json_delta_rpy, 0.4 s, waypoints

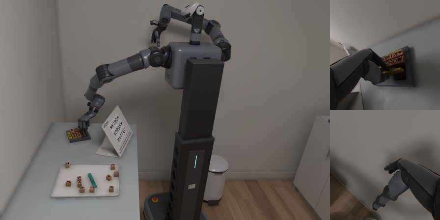R 498 86 551, 0 0 -100, 100 0 0, 96, tips 17 -13 122, 29 106 123, 6 107 125, -18 107 121. L 243 617 34, -19 8 -98, 58 -79 -18, 0, tips 16 -39 123, 24 -55 124, 6 -45 64, -14 -43 57. Base. Camera -1386 691 959, 85 -32 -42, -32 -94 8

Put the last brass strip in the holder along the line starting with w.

{"right": {"position": {"x": 0.0, "y": -0.1, "z": 0.0}}, "left": {"position": {"x": -2.0, "y": -0.6, "z": -3.0}, "rotation": {"roll": 0.0, "pitch": 2.3, "yaw": 0.0}, "thumb": {"thumb_x": 3.0, "thumb_y": -7.0, "thumb_z": -2.0}, "index": {"index_x": -0.9, "index_y": 6.2, "index_z": -2.5}, "middle": {"middle_x": 0.0, "middle_y": -1.0, "middle_z": -1.0}, "ring": {"ring_x": 0.2, "ring_y": 0.5, "ring_z": 0.4}}, "base": {"forward": 0.1, "left": 0.0, "turn_left": 0.0}}
